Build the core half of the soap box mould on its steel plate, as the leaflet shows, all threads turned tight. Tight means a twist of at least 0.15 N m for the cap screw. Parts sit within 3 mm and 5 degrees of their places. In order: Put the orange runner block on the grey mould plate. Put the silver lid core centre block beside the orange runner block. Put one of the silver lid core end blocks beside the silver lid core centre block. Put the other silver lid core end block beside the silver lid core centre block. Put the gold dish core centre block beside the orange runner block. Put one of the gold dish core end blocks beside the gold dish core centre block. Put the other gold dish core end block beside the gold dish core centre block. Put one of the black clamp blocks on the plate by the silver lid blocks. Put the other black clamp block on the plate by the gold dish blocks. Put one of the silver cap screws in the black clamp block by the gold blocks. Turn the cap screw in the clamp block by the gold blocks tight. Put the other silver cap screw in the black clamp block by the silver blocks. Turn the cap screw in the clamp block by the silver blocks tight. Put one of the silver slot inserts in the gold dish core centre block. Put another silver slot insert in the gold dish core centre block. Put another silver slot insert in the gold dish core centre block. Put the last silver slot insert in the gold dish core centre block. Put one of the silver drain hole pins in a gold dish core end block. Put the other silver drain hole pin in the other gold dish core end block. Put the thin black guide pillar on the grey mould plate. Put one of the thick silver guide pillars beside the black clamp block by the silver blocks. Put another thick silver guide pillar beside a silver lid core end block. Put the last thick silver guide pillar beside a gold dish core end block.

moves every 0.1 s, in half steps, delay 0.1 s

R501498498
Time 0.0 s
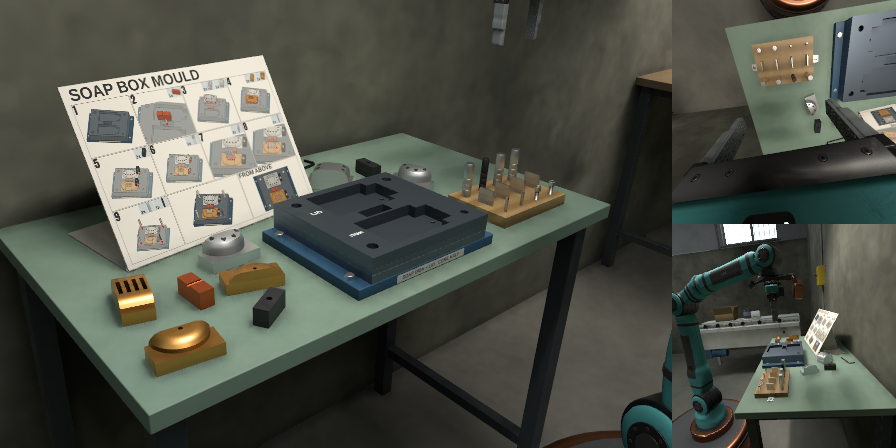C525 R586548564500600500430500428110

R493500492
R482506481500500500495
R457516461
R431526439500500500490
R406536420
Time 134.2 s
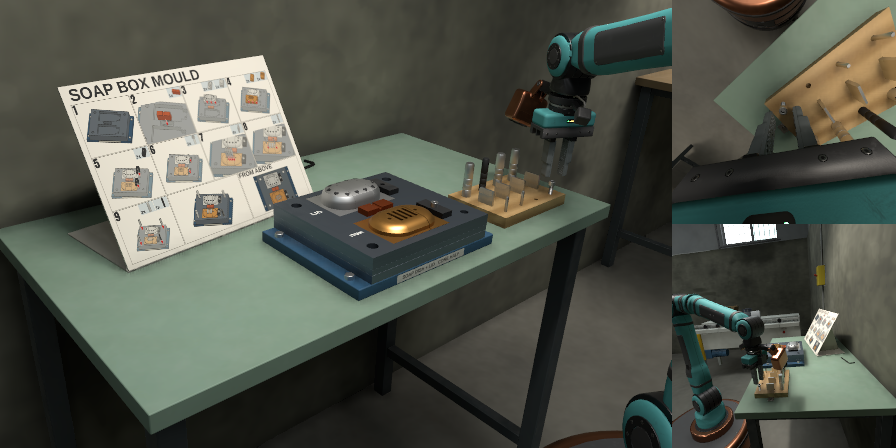C525 R614612557500600500404500473026

hold
hold
hold
R499498498500500500474
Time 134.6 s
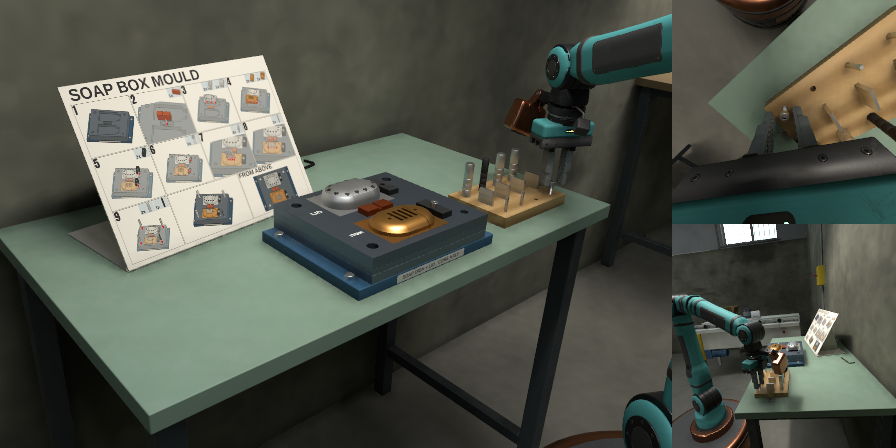C525 R614616557500600500404500473026

hold
hold
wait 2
R501488498
R501474498
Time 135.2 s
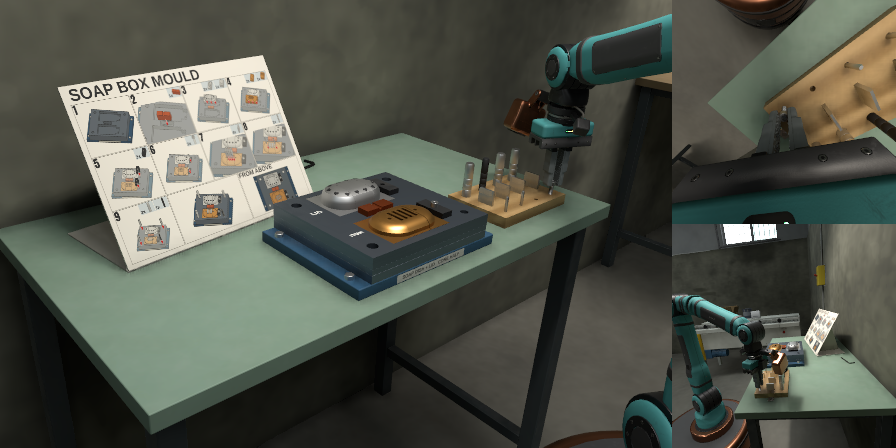C525 R614616557500600500404500473012

R497450497501496502500
R493426496500490500500
R474414489500470500500
R450410482500444500500
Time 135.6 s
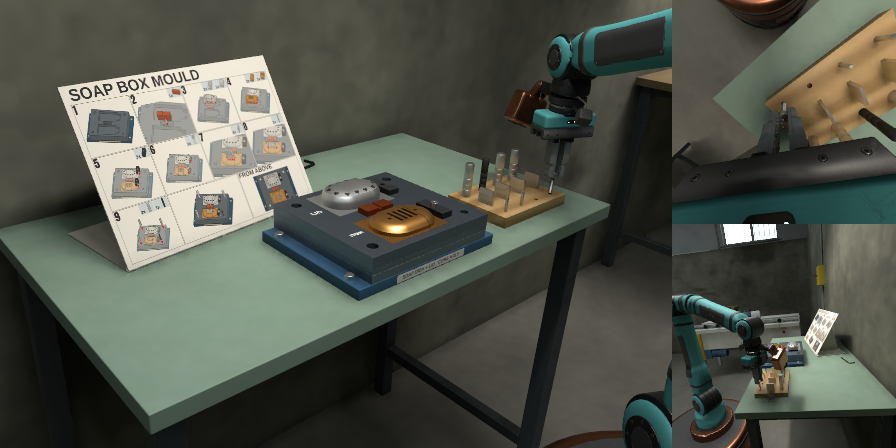C525 R613610557500600500404500471012

R427424474500418500500
R412440471500400500500
R404460467500390500500
R400470466498384501500
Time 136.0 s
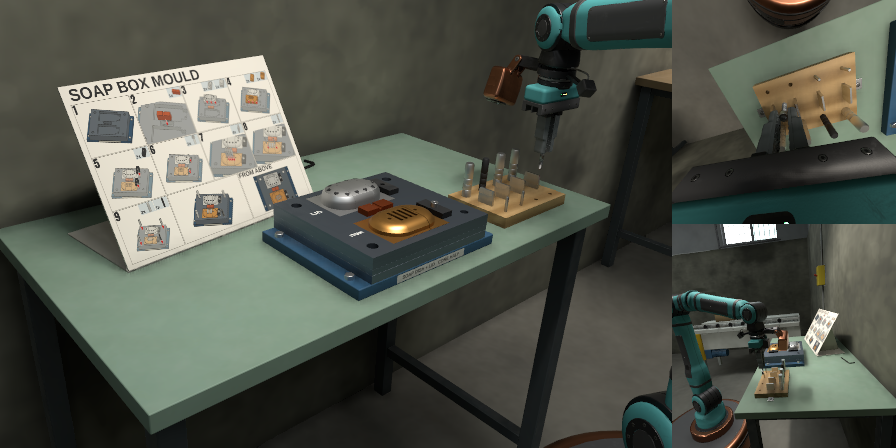C525 R603597554500600500423501437012

R400476466499382502500
R398478466499382502500
R398480466499384502500
R398480466500384500500
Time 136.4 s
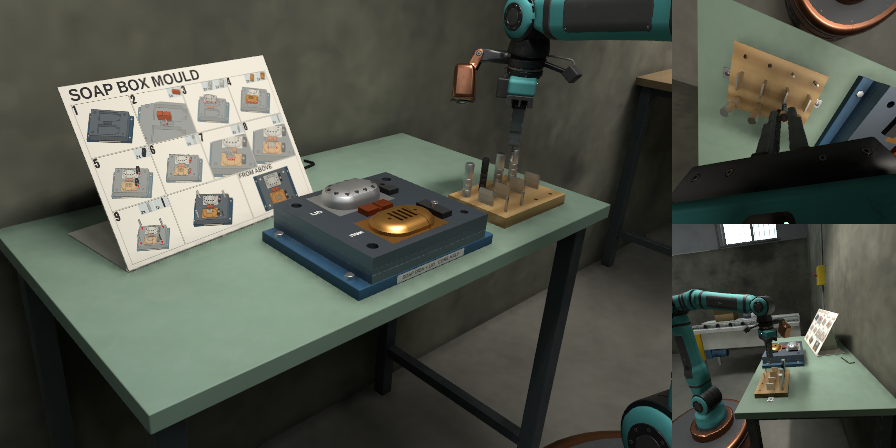C525 R587593549500600500478500402012

R398480466500384500500
R400478466500382500500
R400480466498382501500
R398480466498382501500
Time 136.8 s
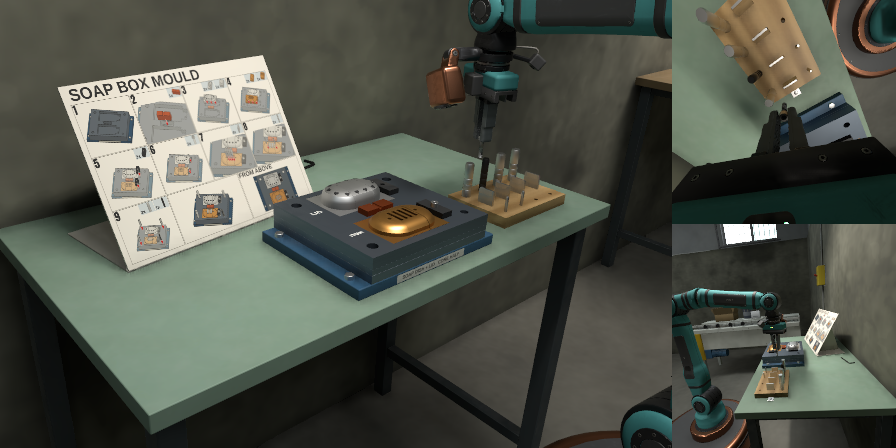C525 R570590543501600501543500410012

R398480466498384501500
R398478466500384500500
R400478466501384502500
R400478466500384500500
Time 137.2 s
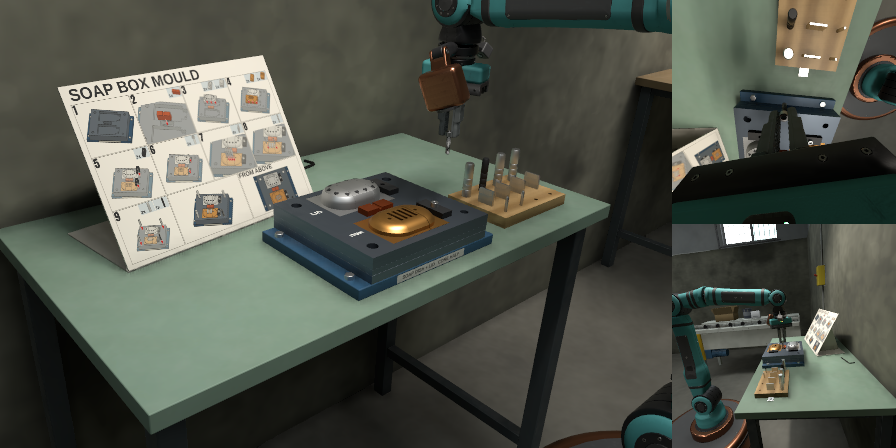C525 R553586538500600500590500456012

R400484468498384501500
R402492467498388501500
R412510471498398501500
R427530474501414502500
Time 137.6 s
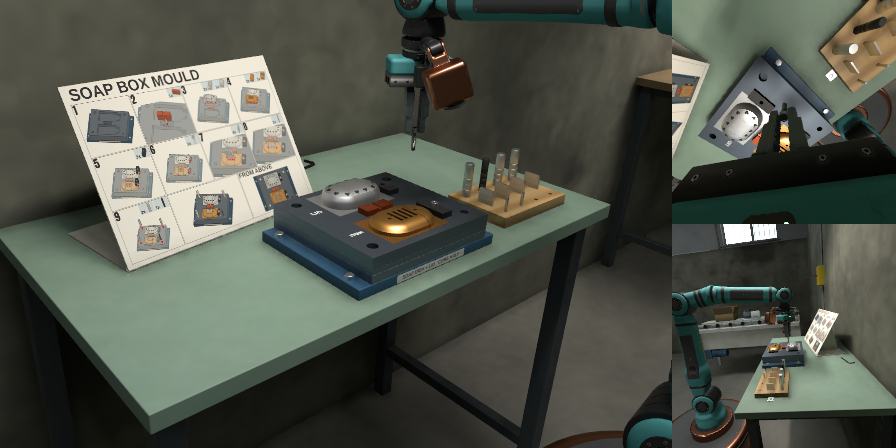C525 R537584533500600500598500521012

R449550482501438502500
R469562488501462502500
R486558494500482500500
R495544497
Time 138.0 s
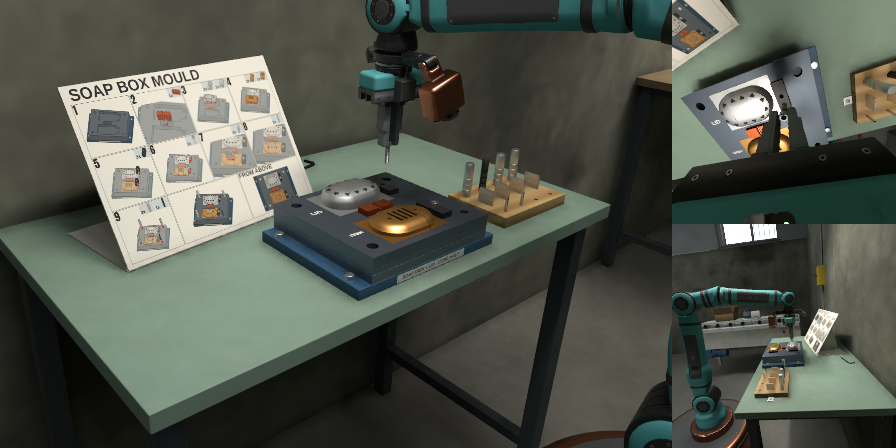C525 R527591530500600500582500558012

R499526498
hold
hold
hold
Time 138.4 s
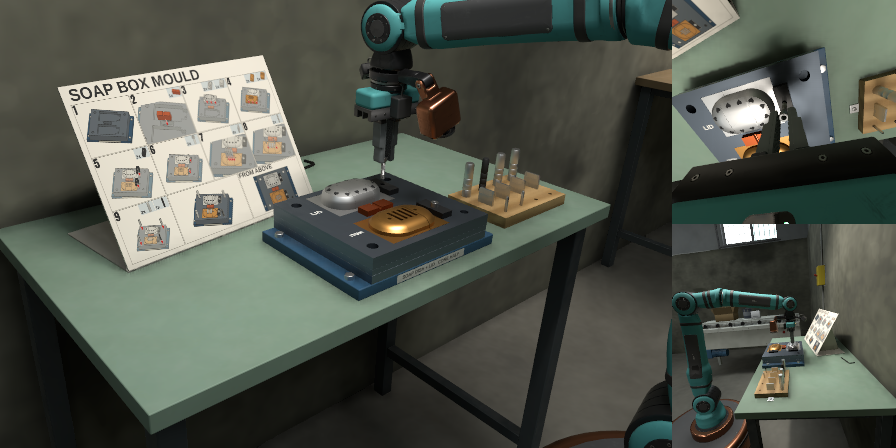C525 R526597529500600500580500560012

hold
R503502497
R503506497
R501510498
R501514498
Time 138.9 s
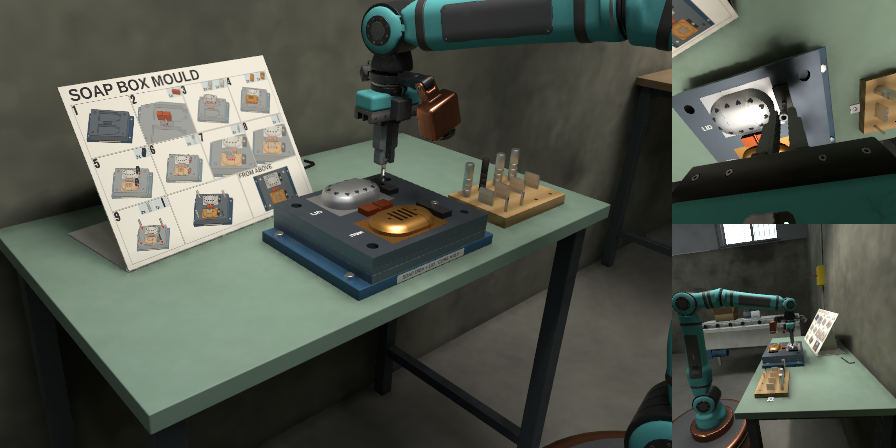C525 R526598529500600500580500560012

R502518499
R502524499
R502530499
R502536499
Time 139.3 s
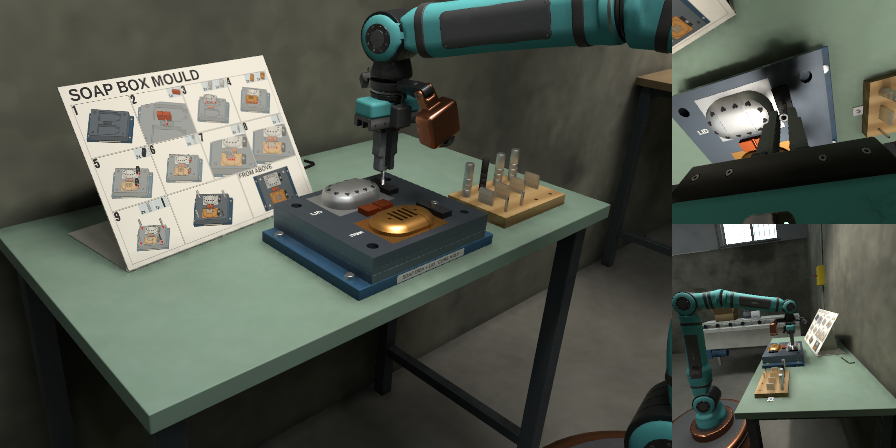C525 R526601529500600500580500560012

R502532499
R502524499500506500500
R502514499500546500500
R499506498501590502500
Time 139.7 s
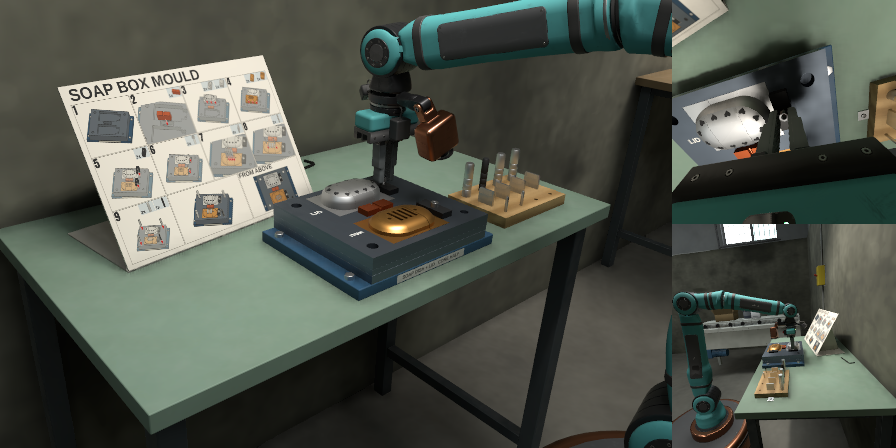C525 R526607529500600500581500559012

R500502500501626502500
R500502500499640502500
R500502500499644502500
R500502500499646502500
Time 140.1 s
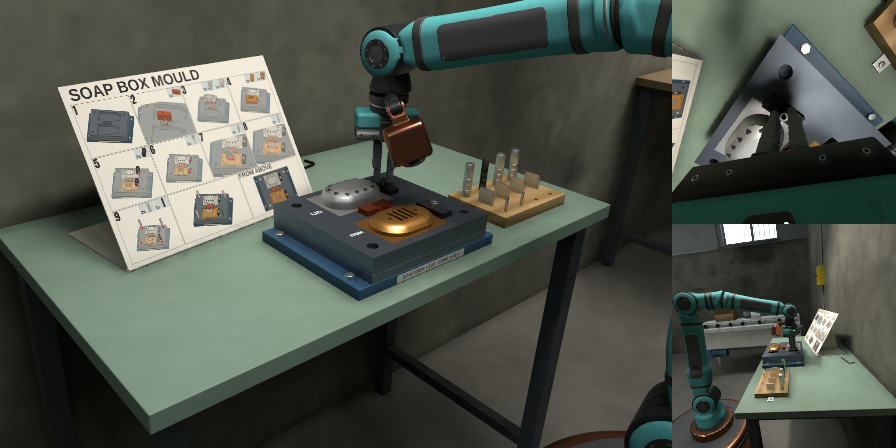C525 R526607529500600500600500495012

R502502499500646500500
R501502498500648500500
R501502498501646502500
R501502498501646502500
